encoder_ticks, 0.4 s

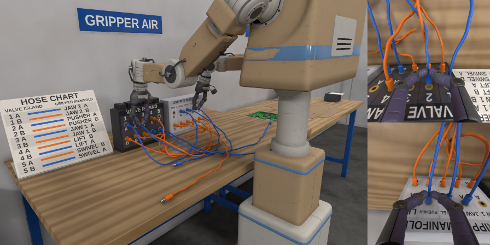R joints 50 -4 -26 49 -42 -75 -26, 561 -122 135, 33 0 -94, -1 100 0, 3, tips 0 -9 147, 0 10 148. L joints 46 0 0 52 -22 -91 -68, 547 252 131, 13 0 -99, 0 100 0, 1, tips 0 8 146, 0 -10 147. Torso joints 672. Base. Camera -352 835 416, 71 -66 -27, -69 -73 -3
2622,2006,1757,2601,1576,1197,1750,3,0,-9,147,0,10,148,2575,2044,2051,2641,1800,1013,1274,1,0,8,146,0,-10,147,672,0,0,2048

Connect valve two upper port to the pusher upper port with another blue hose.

2594,2012,1768,2657,1552,1171,1771,0,0,-1,144,0,-2,143,2571,2044,2053,2652,1798,1010,1275,0,0,1,143,0,0,143,672,0,0,2048
